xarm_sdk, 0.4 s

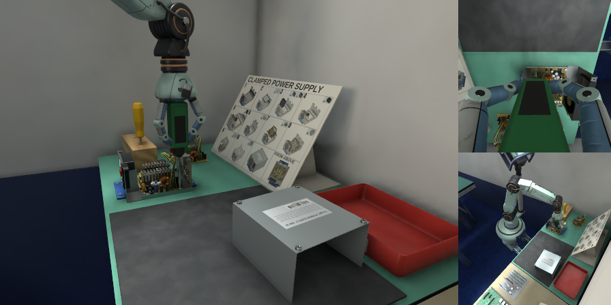R 417 154 142, 1 -2 -100, -87 49 -2, 40, tips 0 -28 145, 26 16 146, -22 13 145. Base. Camera 247 -522 330, 39 87 -31, 91 -41 1
arm.set_servo_cartesian([416.9, 154.3, 141.8, -178.8, -0.9, -119.3])
arm.set_gripper_position(239)
arm.move_thumb(0.0, -28.4, 145.4)
arm.move_index(25.7, 15.8, 145.6)
arm.move_middle(-21.9, 12.8, 144.6)
base.move(0.0, 0.0, 0.0)

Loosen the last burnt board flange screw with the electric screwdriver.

arm.set_servo_cartesian([416.6, 154.4, 135.0, -178.9, -1.1, -119.3])
arm.set_gripper_position(150)
arm.move_thumb(0.0, 0.8, 131.3)
arm.move_index(-9.9, -6.8, 122.4)
arm.move_middle(10.9, -6.1, 122.6)
base.move(0.0, 0.1, 0.0)
